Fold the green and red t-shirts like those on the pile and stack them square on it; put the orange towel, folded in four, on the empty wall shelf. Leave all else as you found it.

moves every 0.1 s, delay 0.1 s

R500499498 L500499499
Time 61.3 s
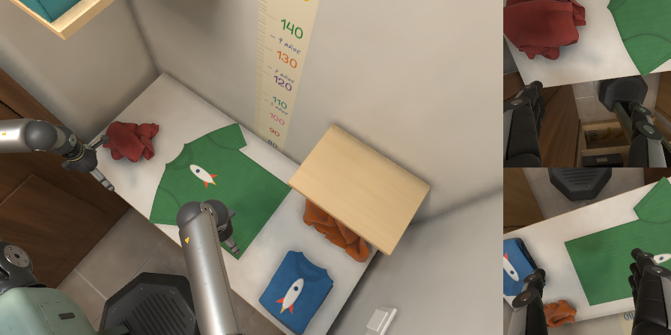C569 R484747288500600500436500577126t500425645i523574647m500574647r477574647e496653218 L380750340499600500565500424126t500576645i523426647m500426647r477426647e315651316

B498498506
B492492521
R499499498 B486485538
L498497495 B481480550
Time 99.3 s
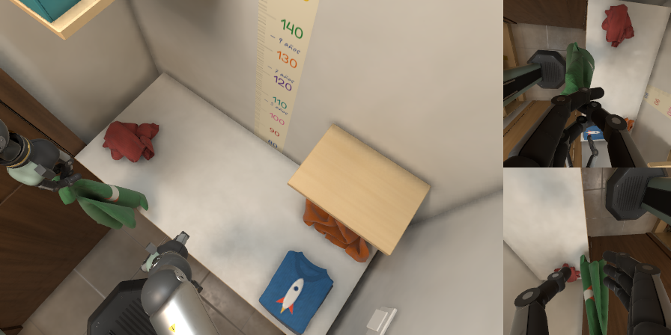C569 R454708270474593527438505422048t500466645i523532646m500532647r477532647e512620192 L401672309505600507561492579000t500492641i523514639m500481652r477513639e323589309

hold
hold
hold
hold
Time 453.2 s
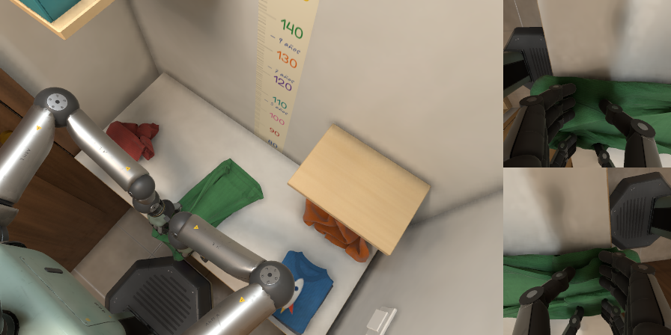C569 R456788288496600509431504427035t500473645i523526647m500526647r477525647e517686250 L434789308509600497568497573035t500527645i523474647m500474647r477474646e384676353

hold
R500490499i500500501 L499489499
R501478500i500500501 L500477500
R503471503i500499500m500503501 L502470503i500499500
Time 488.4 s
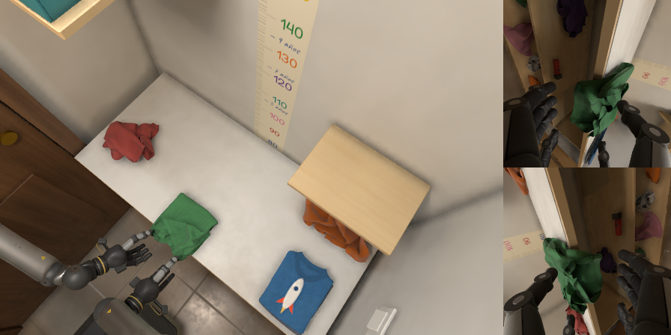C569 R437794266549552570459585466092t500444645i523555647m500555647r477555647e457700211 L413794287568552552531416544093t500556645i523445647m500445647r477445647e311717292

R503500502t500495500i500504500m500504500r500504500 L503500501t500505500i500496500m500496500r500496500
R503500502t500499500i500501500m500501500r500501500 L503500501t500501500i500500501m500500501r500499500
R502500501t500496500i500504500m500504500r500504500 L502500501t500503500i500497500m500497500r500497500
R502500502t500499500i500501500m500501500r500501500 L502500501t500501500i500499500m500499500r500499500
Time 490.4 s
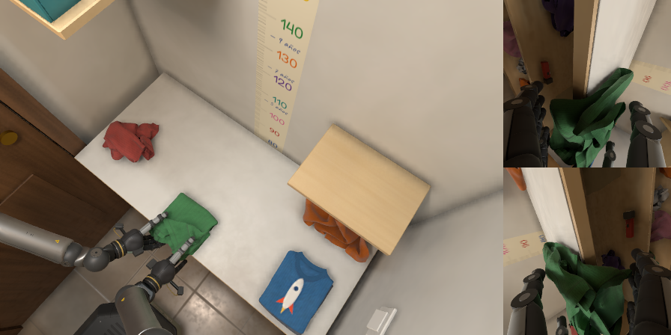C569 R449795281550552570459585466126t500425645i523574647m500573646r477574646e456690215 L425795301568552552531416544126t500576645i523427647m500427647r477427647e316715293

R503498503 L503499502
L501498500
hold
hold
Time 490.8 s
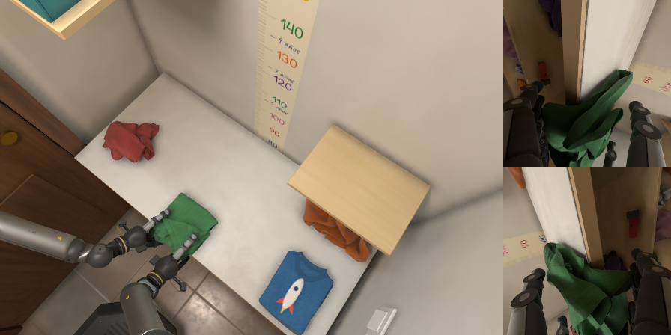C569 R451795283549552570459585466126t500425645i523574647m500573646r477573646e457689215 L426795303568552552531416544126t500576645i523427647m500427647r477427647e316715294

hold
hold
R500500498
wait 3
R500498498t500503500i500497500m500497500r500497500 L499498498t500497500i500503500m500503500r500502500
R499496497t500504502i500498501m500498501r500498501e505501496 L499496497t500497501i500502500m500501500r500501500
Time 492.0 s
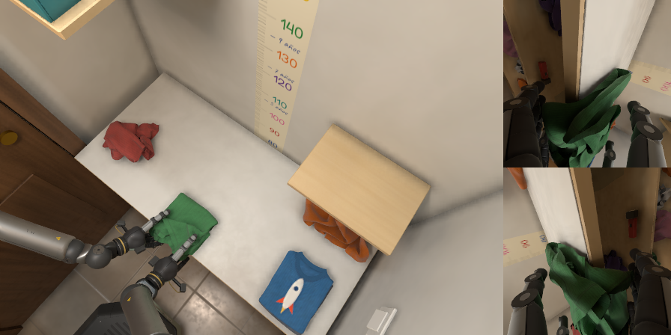C569 R451794282549552570459585466125t500428646i523571647m500571647r477570647e459690213 L426794303568552552531416544126t500573646i523429647m500429647r477429647e316714294

R498496498t500503500i500497500m500496500r500496500 L499496497t500497499i500504499m500503499r500504499
R498496498t500505500i500497500m500496500r500496500 L499496497t500496499i500504499m500504499r500504499
R499496497t500503500i500497500m500496500r500496500 L499496497i500504500m500504500r500504500
R499496497t500504499i500496499m500496499r500496499 L499496498t500496500i500505500m500505500r500505500
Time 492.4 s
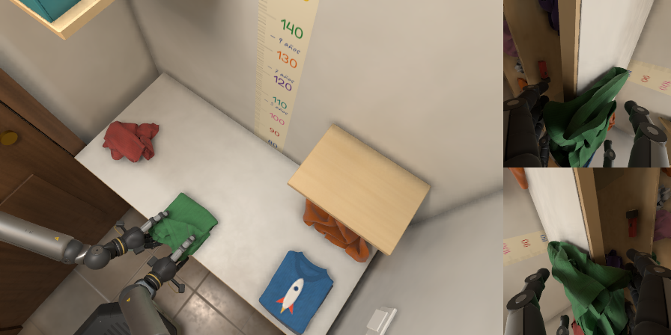C569 R450792282549552570459585466115t500432645i523566647m500565647r477564647e460689212 L426793302568552552531416544116t500568645i523435647m500434647r477435647e315714294

R499496498t500506499i500493499m500496499r500496499 L498496498t500494500i500505500m500505500r500505500
R498496498t500504500i500496500m500496500r500496500 L498496497t500496500i500505500m500505500r500505500
R498496498t500506500i500496500m500495500r500494500 L499497496t500494500i500505500m500505500r500505500
R499496497t500503500i500495500m500494500r500494500 L499496497t500497500i500505500m500505500r500505500
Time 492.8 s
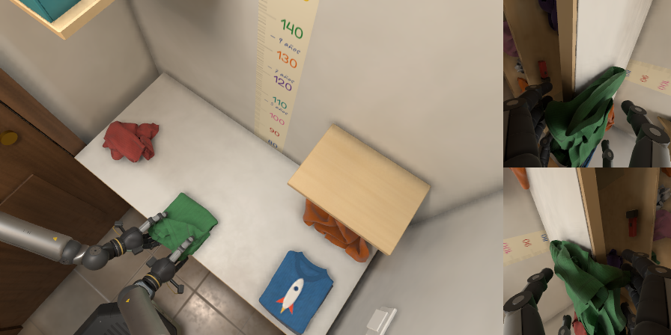C569 R449791281549552570459585466104t500438645i523560647m500560646r477559646e461689212 L425791301568552552531416544105t500562645i523441646m500440647r477441647e314713294

R499496497t500506500i500496500m500495500r500495500 L499496497t500494500i500505500m500505500r500505500
R499496498t500503500i500496500m500494500r500494500 L499496497t500492499i500505500m500505500r500505500
R498496498t500506500i500495500m500494500r500495500 L499496497t500492499i500505500m500505500r500505500
R498496498t500508500m500494500r500494500 L499496497t500492500i500505500m500505500r500505500
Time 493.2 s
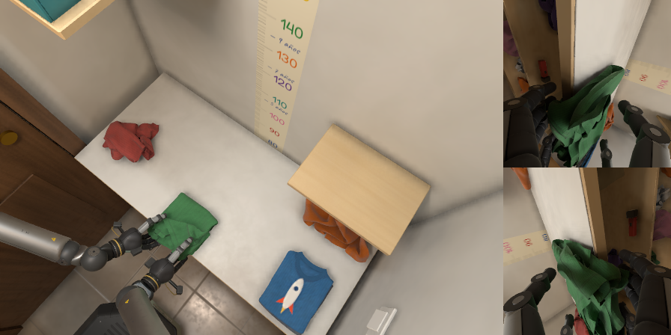C569 R449790281549552570459585466093t500443645i523555647m500554646r477553646e462689211 L425790301568552552531416544093t500557645i523447646m500446647r477446647e314713295

R498497497t500509500i500495500m500494500r500495500 L499497498t500494500i500505500m500505500r500505500
R499497497t500508500i500495500m500494500r500495500 L499497498t500499500i500505500m500505500r500505500
R499496498t500506500i500495500m500495500r500495500 L499496497t500499500i500505500m500505500r500505500
R499495498t500501500i500495500m500495500r500495500 L499496497t500498500i500505500m500505500r500505500
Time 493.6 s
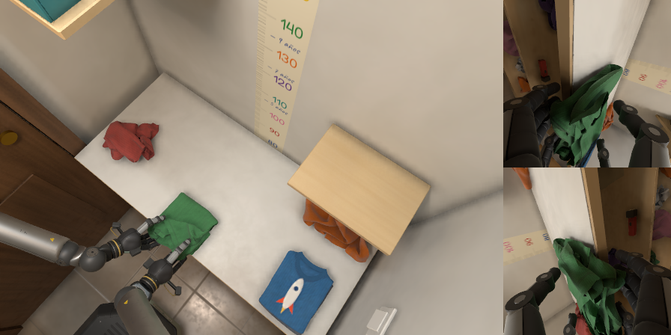C569 R448789280549552570459585466078t500450645i523550647m500547646r477547646e463689210 L424789300568552552531416544081t500550645i523452646m500451646r477452646e313712295

R498496498t500501500i500495500m500495500r500495500 L499496497t500497500i500505500m500505500r500505500
R498496498t500503500i500495500m500495500r500495500 L499496497t500495500i500505500m500505500r500505500
R498496497t500506500i500495500m500495500r500496500 L498496497t500493500i500505500m500505500r500505500
R498497497t500505500i500495500m500495500r500495500 L498496498t500490500i500505500m500505500r500505500
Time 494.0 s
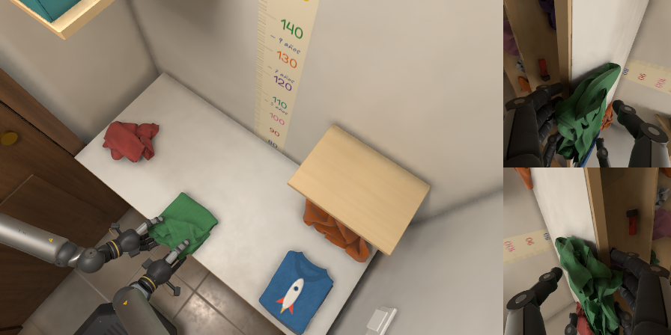C569 R447787280549552570459585466071t500453645i523544647m500541646r477541646e464689210 L424787299568552552531416544073t500548645i523458646m500457646r477458646e313712295

Rt500504500i500495500m500495500r500495500 L499498498t500495500i500505500m500505500r500505500
R499500498t500505500i500495500m500495500r500495500 L500500497t500496500i500505500m500505500r500505500
R499501498i500495500m500495500r500496500 L500502497t500495500i500505500m500505500r500505500
R499502498t500506500i500495500m500495500r500495500 L499502498i500505500m500505500r500505500
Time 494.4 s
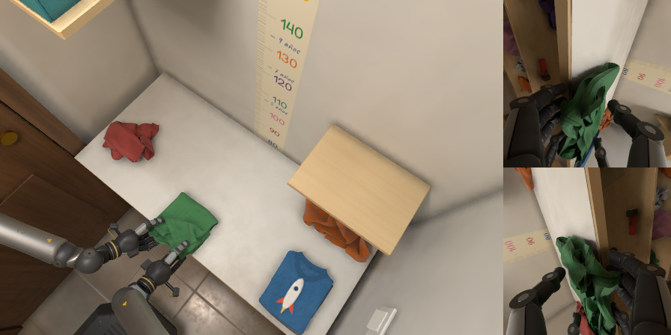C569 R447787279549552570459585466060t500458645i523538647m500536646r477536646e464689209 L423787299568552552531416544061t500541645i523464646m500462646r477463646e312712295

R499502498i500495500m500495500r500495500 L499501498t500495500i500505500m500505500r500505500
R498501498t500506500i500495500m500495500r500495500 L499501497t500495500i500505500m500505500r500505500
R498501498t500505500i500495500m500495500r500495500 L499502497t500495500i500505500m500505500r500505500
R499501497t500505500i500495500m500495500r500495500 L498502497t500495500i500505500m500505500r500505500
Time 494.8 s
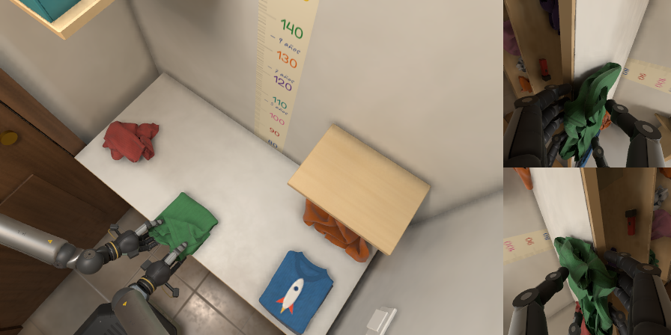C569 R446788279549552570459585466049t500463645i523533647m500531646r477531646e463690210 L423788298568552552531416544050t500536645i523469646m500468647r477469647e312712295

R499501497t500505500i500495500m500496500r500495500 Lt500495500i500505500m500505500r500505500
R498501498t500506500i500495500m500495500r500495500 L499501498t500495500i500505500m500505500r500505500
R499501498t500506500i500495500m500496500r500496500 L499501498t500494500i500504500m500505500r500505500
R499501498t500506500i500495500m500495500r500495500 L499501497t500494500i500505500m500505500r500505500
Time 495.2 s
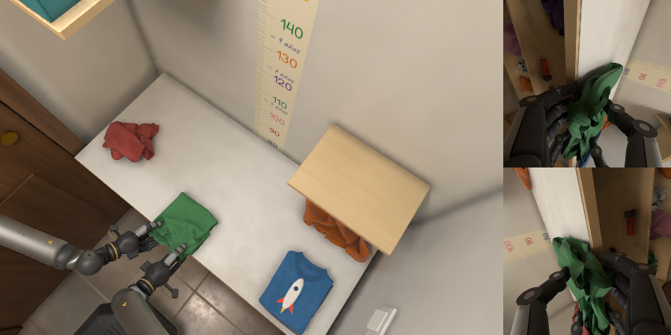C569 R446789278549552570459585466038t500469645i523527647m500525646r477525646e463691210 L423789298568552552531416544039t500531645i523475646m500473647r477474647e313713294

R499501498t500506500i500495500m500495500r500496500 L499501497t500494500i500504500m500505500r500505500
R499501498t500506500i500495500m500495500r500495500 L499502498t500494500i500505500m500505500r500505500
R499501498t500506500i500495500m500495500r500496500 L499501498t500494500i500504500m500505500r500505500
R499502498t500506500i500495500m500495500r500495500 L499501498t500494500i500505500m500505500r500505500
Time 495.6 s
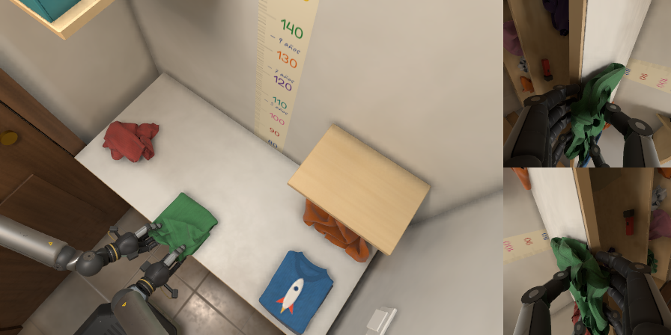C569 R445790278549552570459585466026t500475645i523521647m500520646r477520646e463692210 L422790297568552552531416544027t500524645i523480646m500479647r477480647e313713294

R498502498t500506500i500495500m500496500r500495500 L499501497t500494500i500505500m500505500r500505500
R498501497t500502499i500499500m500499500r500499500 Lt500498499i500501500m500501500r500501500
Rt500507498i500497499m500497499r500497499 L500500498t500493498i500503499m500504499r500503499
Rt500512496i500494498m500494498r500495498 Lt500488496i500505498m500506498r500506498
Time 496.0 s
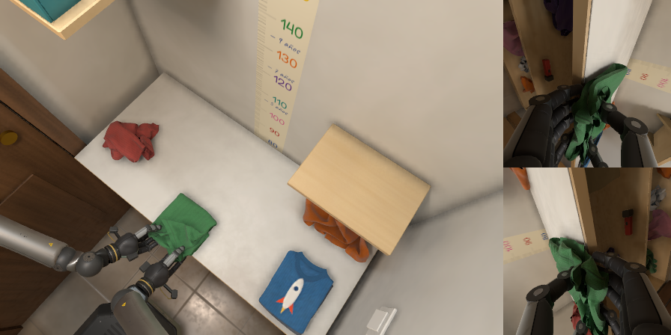C569 R445791277549552570459585466017t500481645i523516647m500516647r477515647e462693210 L422791297568552552531416544018t500519645i523485646m500483647r477484647e313714294

Rt500514495i500493498m500493498r500494498 Lt500486495i500506498m500508498r500508498
Lr500506498
Ri500496499m500495499r500496499 Li500504499m500506498
Rt500507497m500494498 Lt500496499i500501500m500504499r500502500
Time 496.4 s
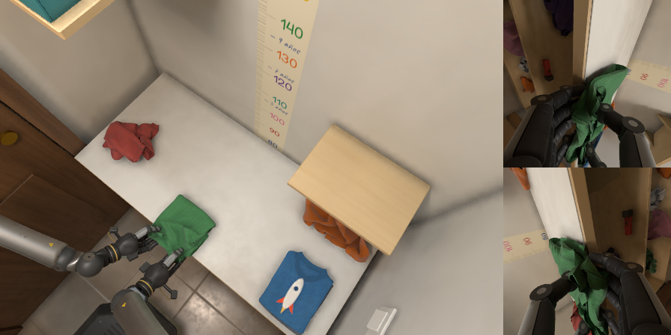C569 R445791277549552570459585466006t500489643i523510645m500513646r477510645e462693210 L422791296568552552531416544008t500512643i523489645m500486646r477489645e313714294

Ri500497499 Lt500499500i500500501m500502500r500500501
Rt500508497m500493498r500498500
Lm500503499
Lt500497499i500501500m500504499r500502499
Rr500498499
Ri500497499
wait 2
Rr500498500
hold
Ri500498500
hold
Rm500492498
Rt500509496
hold
Ri500497499
Rr500498499
R501497500 L500497500
R502493501499500501500 L501493501499500501500
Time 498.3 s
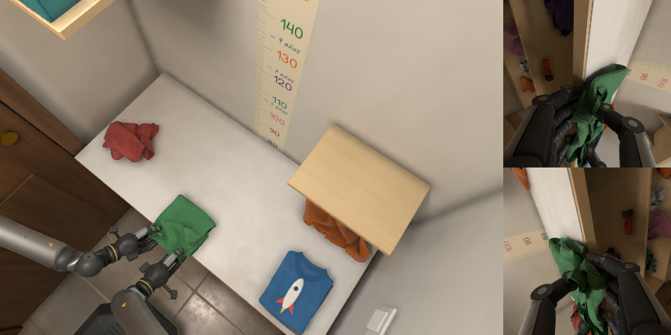C569 R445791277549552570459585466005t500489643i523508645m500512646r477507645e462693210 L422791296568552552531416544010t500514644i523489646m500486647r477489646e313714294

R503487503498500501500 L503487503498500502500
R504481505497501502500 L505481505498500503500
R506478506496501502500 L506478506498500503500t500496499e497484507
R506477506496500502500 L506478506498500503500
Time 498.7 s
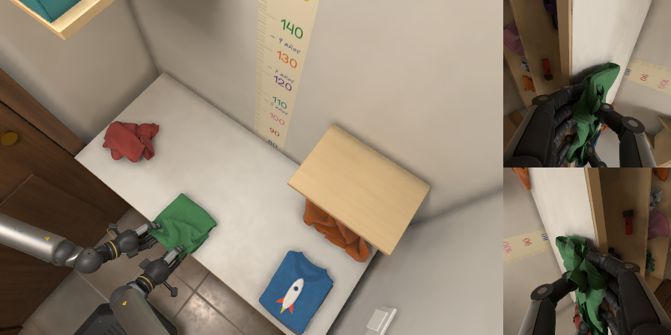C569 R446785279549556567457582463005t500489643i523508645m500512646r477507645e466690208 L423785298566556550533418547009t500514644i523488646m500486647r477489646e311711295

R506478506496500502500 L506478506497501504500
R506478507496500502500 L506478506497501504500m500504499
R507478507495500502500 L507478507497500504500t500495498i500502499r500502499
R506479507495500503500 L507479508496500504500t500496499
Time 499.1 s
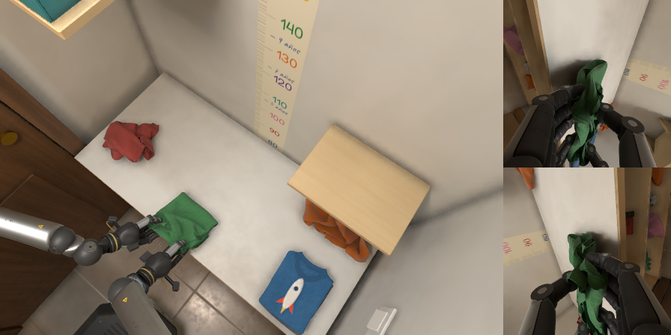C569 R449775282547562563454578457005t500489643i523508645m500512646r477507645e470685205 L426776302563561547538422550009t500513644i523489646m500486647r477489646e309705298

R508479508495500503500e503482499 L508479508496500505500t500495498
R508479509495500503500 L508479509496500505500
R508478510495500503500 L508480509495501505500t500496499r500502500
R508479509494500503500 L508480508495501505500
